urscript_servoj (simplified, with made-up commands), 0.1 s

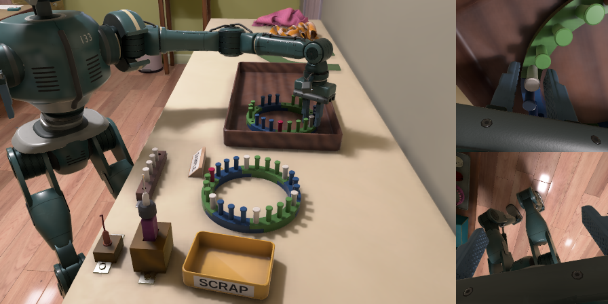R joints 120 66 -81 127 -57 110 -96, 294 -252 228, 0 0 -100, -28 -96 0, 110. L joints 84 58 -77 52 83 -94 -88, 528 538 49, 2 0 -100, -99 -14 -2, 29. Torso joints 330. Base. Camera 1136 -317 554, -65 56 -52, 65 76 0
right: servoj([2.0978, 1.1484, -1.4221, 2.2153, -0.9944, 1.9184, -1.6702])
right: rq_move(0)
left: servoj([1.4714, 1.0203, -1.3388, 0.9154, 1.4409, -1.6334, -1.5417])
left: rq_move(187)
set_torso([0.330])
set_base([0.000, 0.000, 0.0000])

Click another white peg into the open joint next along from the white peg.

left: servoj([1.4727, 1.0196, -1.3391, 0.9150, 1.4401, -1.6346, -1.5415])
left: rq_move(178)
set_base([0.000, 0.000, -0.0001])
